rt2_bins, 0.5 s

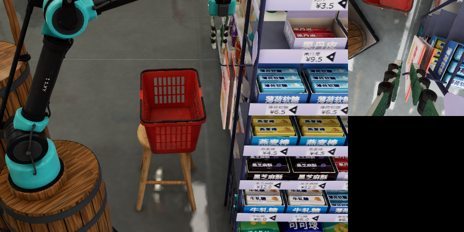R 473 596 1145, 0 -1 -100, 67 75 -1, 16. Camera 1248 -364 1826, -56 54 -63, 70 72 -1

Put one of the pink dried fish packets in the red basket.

0 138 143 126 129 128 118 219
